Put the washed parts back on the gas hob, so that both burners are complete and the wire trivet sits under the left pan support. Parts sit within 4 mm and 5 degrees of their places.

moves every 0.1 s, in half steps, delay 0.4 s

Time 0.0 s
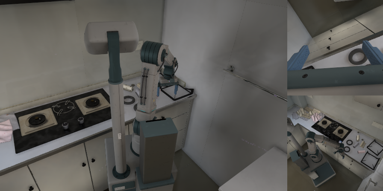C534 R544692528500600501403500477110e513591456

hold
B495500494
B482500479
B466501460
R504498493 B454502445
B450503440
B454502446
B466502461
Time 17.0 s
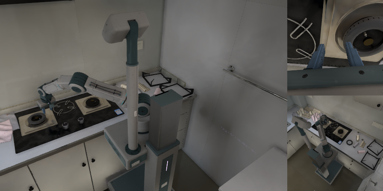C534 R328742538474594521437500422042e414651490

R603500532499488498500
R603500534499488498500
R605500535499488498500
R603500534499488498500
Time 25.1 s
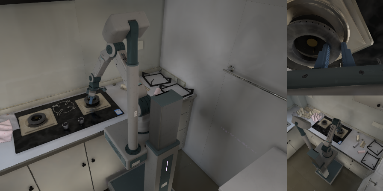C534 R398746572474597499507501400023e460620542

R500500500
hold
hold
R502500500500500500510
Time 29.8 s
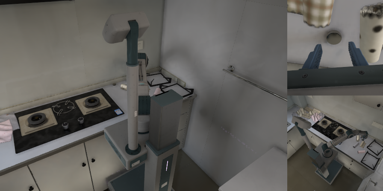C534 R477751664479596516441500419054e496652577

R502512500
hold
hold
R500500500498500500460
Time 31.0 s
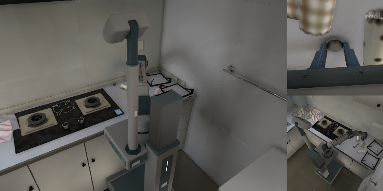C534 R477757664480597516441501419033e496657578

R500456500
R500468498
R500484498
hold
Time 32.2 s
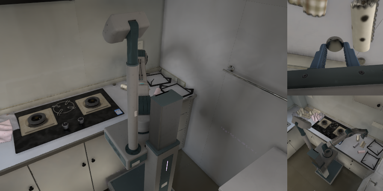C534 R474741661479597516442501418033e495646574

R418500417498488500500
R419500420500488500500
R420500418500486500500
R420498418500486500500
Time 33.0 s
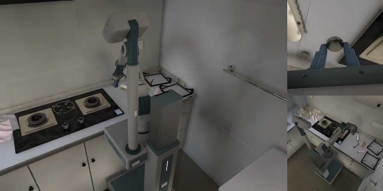C534 R439740627477597512459501409033e480626559

R421498420500488500500
R419500420500488500500
R419502420500486500500
R423504423500486500500
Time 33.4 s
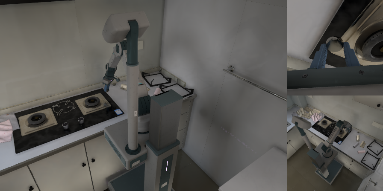C534 R422740610475597509468500405033e472622552

R431510431500488500500
R458526456
R484536483
R500526500
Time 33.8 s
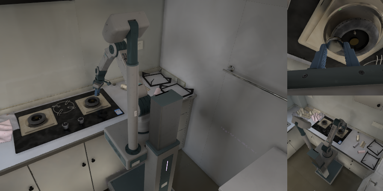C534 R405740593475597507477501403033e463620545

R501508502
hold
hold
R500506500
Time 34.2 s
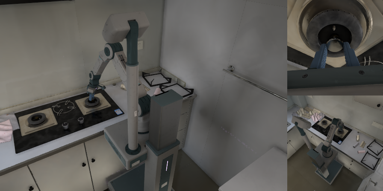C534 R397746585475597506481501402033e456622542

R500512498
R500514498
R500512498
R500508500500500502500
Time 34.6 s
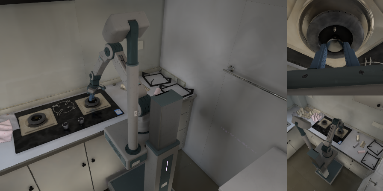C534 R397746585475597506481501402033e456623543

hold
R502500500
hold
R500500500500500500510
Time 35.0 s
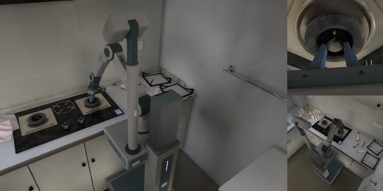C534 R397749585474597506481501402033e455624544

R500500500500500500508
hold
hold
hold
hold
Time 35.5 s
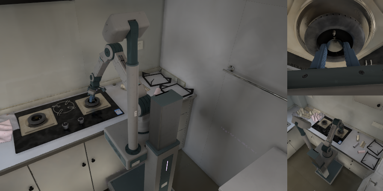C534 R397749585474596505481500402033e456625544

R500498500
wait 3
R503480505e499490487
R505462514500504500512e506480483
R515460539501512502500
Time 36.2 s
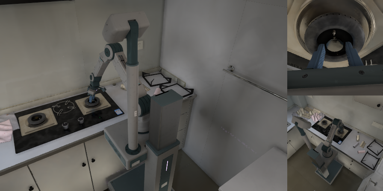C534 R397749585474596505481500402041e456625544

R530472569501518502500
R539484590501524504500
R540494595502526507500
R539500597502528507500
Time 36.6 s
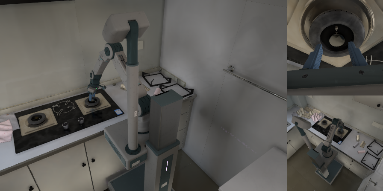C534 R398744586474596506479500402053e456622542

R541502599503528505500
R541504599503528505500
R541504597503528505500
R541502597505528505500
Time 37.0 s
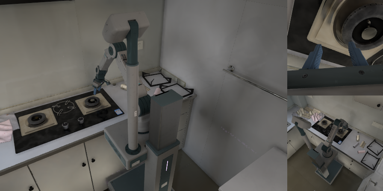C534 R406741605472595512462500408053e462623547

R543502598505526505500
R543502598505526505500
R543504600505528505500
R543506600505528503500
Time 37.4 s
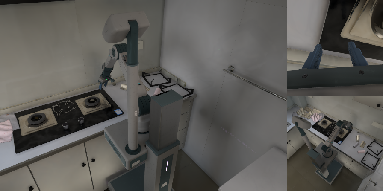C534 R415741626472594520443500418053e465629555

R541510597505528503500
R537520588505524503500
R534530577503520503500
R521536547501514502500
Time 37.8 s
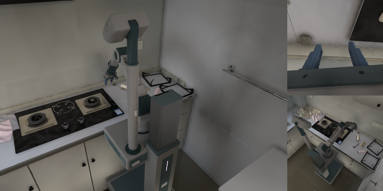C534 R424742648473592528428500431053e468637562

R508536518
R500522502
R500506500502500500500
hold
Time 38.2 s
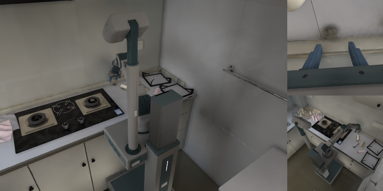C534 R431747665476591534418500443053e469651569

hold
R500514500
R500528502
R500530502
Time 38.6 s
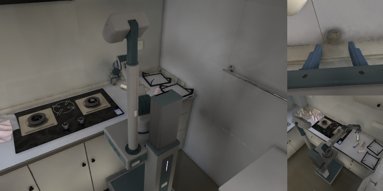C534 R432751666476590536417500445053e469655571

R500520502
R500512500
hold
hold
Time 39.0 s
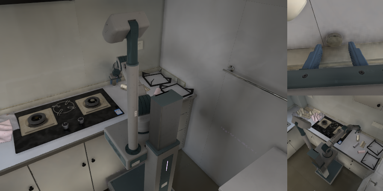C534 R432755666476590535417500444053e469657572

R500498498500500500460
R500500498500500500460
R500500500500500500460
R500500500500500500490
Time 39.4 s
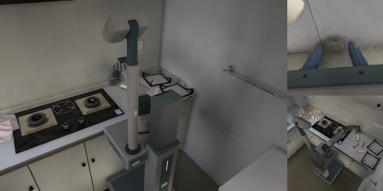C534 R431757666476590536417500444053e468659573

R500498500500500500490
R500486500500500500490
R500470500
R500454500
R502450500
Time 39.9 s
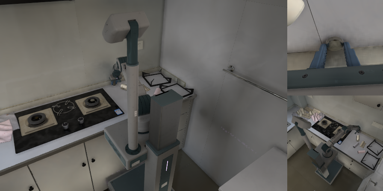C534 R432757666476590536417500445035e468659572

R500456500
R500470500
R500484500
hold
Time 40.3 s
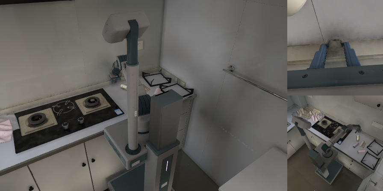C534 R431750666476590536417500445035e469655571

hold
hold
R490484489500498500500
R477472476500496500500
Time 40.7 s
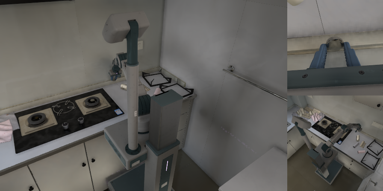C534 R432744666476590536417500445035e469651570

R455472449500492498500e473456466
R436484426500488498500e464454462
R427492415500486500500e464454456
R425496413500486500500e467462459
R423500412500486500500e467468461
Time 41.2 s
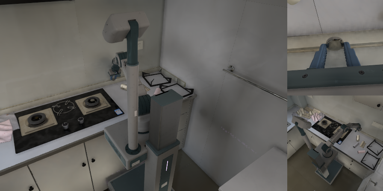C534 R430741664476590535418500443035e468648568

R423500412498486500500
R423500412498486500500
R425500413500486500500
R425498413500486500500
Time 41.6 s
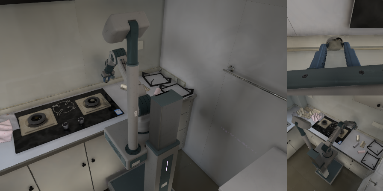C534 R415739647473590533423501436035e461639559

R425498413500486500500
R423500412500486500500
R423500414500486500500
R425500413498486500500
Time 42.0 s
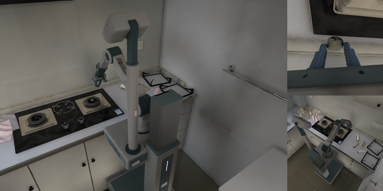C534 R398739629470590530430501428035e454633551

R425500413500486500500
R425500413500486500500
R425500413500486500500
R425500415500486502500
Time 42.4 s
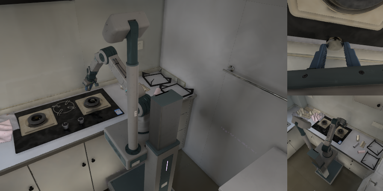C534 R382739610467590527438501422035e446631541

R425500415500486502500
R425498415500486500500
R425498413500486500500
R423498412500486500500e460520446
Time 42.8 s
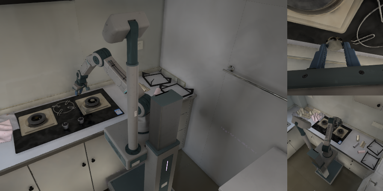C534 R366739591465591523446501416035e439631532

R425500415500486500500
R425500415500486500500
R425500415500486500500
R425500415500486500500
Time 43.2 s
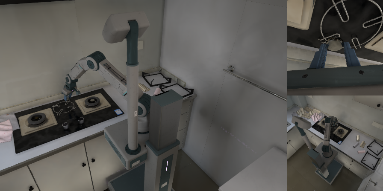C534 R349739572462590519455501410035e431633522

R425500413500486500500
R425500413500486502500
R425500415500486502500
R428504420500488500500
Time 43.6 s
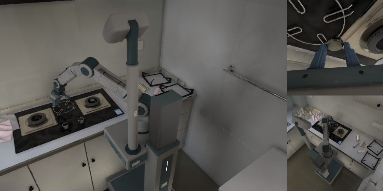C534 R333739554460591515465501406035e423639511

R434510425500490500500
R458524452500492502500
R484532483
R500524502
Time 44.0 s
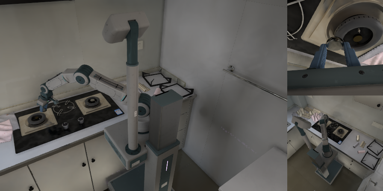C534 R317739535459591511475501403035e417648503

hold
hold
hold
R501506502
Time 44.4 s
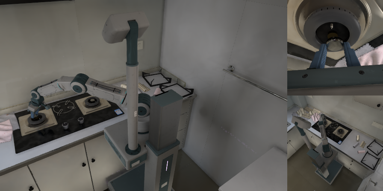C534 R308744524458590509481501402035e412659499

R503512503
R503514503
R501512502
R500508500
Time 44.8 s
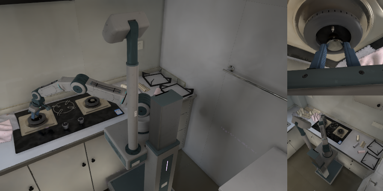C534 R308745524458590509481500402035e412659500

hold
hold
hold
R502500500500500498510
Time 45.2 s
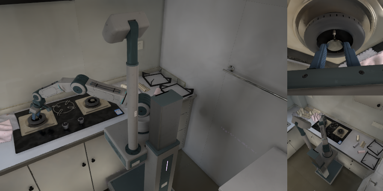C534 R308748525458590509481500402035e412660500

R502500500500500498507
R500498500
hold
hold
hold
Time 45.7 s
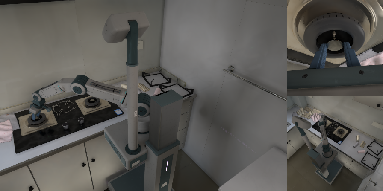C534 R308748525458591509481500402043e412661500

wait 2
R503480503
R511462507500500500488
R535458525500498502500
R561468544500496500500
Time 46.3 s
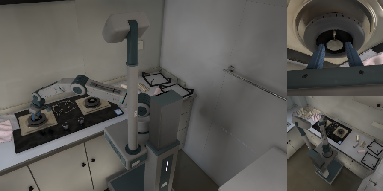C534 R308748525459591509481501402042e412661500

R576482559500496500500
R582496560500496500500
R583504562500494500500
R583504564500494500500
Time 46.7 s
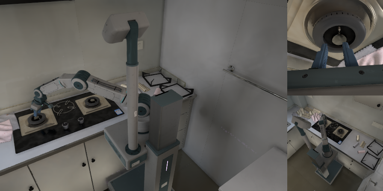C534 R313742528458590508481501402030e414654501

R583504564499494498500
R583504562499496498500e544466553
R583506562500496500500
R581506562500494500500
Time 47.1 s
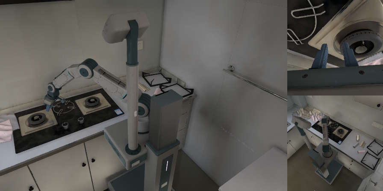C534 R330741542458590507485501401030e423639511

R578514559
R567524552500496500500
R544530532
R519532515
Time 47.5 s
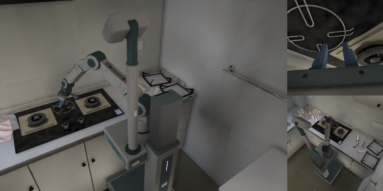C534 R348742556458590506488501401030e433632523

R503522503
hold
hold
hold
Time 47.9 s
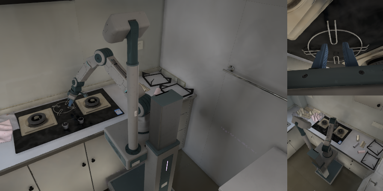C534 R360747565458590505491501400030e441630535

hold
R495514503
R490526506
R491530504
R496524501
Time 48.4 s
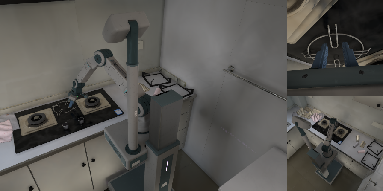C534 R360749565458591505491501400030e441632536

R500512500
R502504500
hold
R500500500500500500470
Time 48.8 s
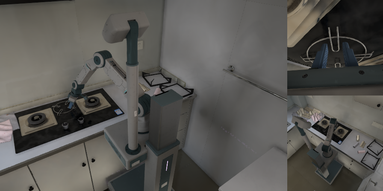C534 R359753566458591505491501400030e439636538

R500500500
hold
hold
R500496500
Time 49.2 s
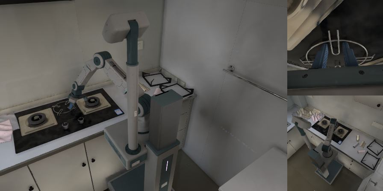C534 R359755566458591505491501400030e438637538

R500484500
R500470500
R500458500
R500452500
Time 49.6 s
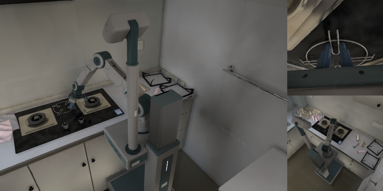C534 R359755566458591505491501400017e438637538

R500456500
R502468500
R502484500
hold
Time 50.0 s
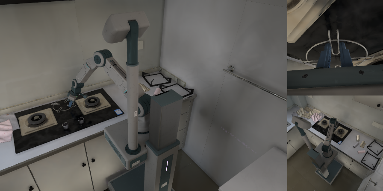C534 R359748566458591505490501400017e440633536

R500498500
hold
R499498498
R492490490
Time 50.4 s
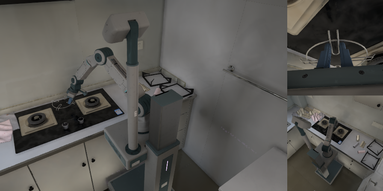C534 R359742566458591505491501400017e442629534

R481480479500502500500
R466482456500504500500
R450490436500504500500
R441496423500504500500
R438498420500506502500
R437500422500506502500
